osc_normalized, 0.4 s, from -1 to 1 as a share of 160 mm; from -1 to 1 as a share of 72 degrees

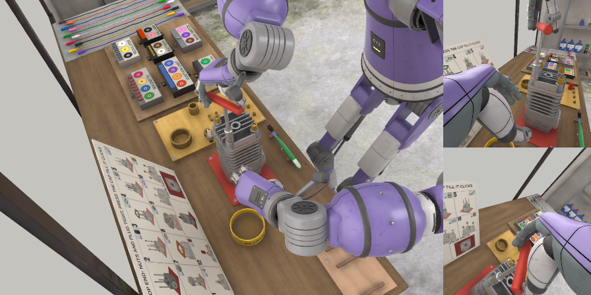R 509 43 334, 1 -2 -100, 40 -92 2, 53, tips -14 14 119, 25 80 125, 14 84 126, -10 40 65. L 488 179 213, -40 -48 -78, -64 76 -13, 49, tips 15 -15 124, 24 -78 126, 6 -79 125, -10 -41 66. Base. Camera 678 537 891, -18 -57 -80, -89 43 -11

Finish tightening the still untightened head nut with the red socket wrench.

[0.006, -0.003, -0.001, 0.000, -0.001, -0.033, -0.12, 0.000, 0.000, 0.000, 0.000, 0.000, 0.000, 0.000, 0.000, 0.000, 0.000, 0.000, 0.000, 0.000, 0.000, 0.000, 0.000, 0.000, 0.000, -0.02, 0.000, 0.000, 0.000, 0.000, 0.000, 0.000, 0.000, 0.000, 0.000, 0.000, 0.000, 0.000, 0.000, 0.000, 0.000]
